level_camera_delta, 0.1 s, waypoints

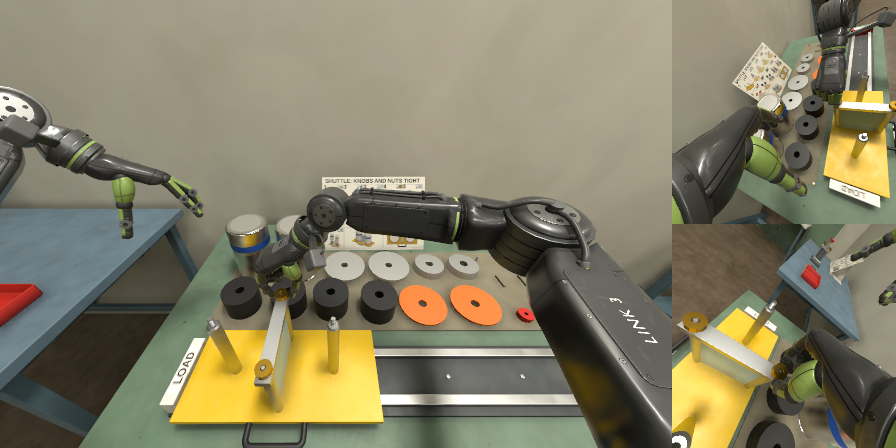R -116 389 310, -1 100 -2, -100 -1 0, 15, tips 16 26 124, 15 68 126, 6 44 70, -10 42 62, -22 41 56. L -333 244 363, 15 97 -19, -77 0 -64, 96, tips 15 12 123, 21 -106 124, 4 -106 125, -13 -107 122, -28 -104 102. Base. Head 0 34. Camera 617, 0 57 82, 100 0 0

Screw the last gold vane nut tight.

R500500501501500500502t491499499i508501499m500500500r500500500l500500500 L499500500500500500500 B500500500 E505501
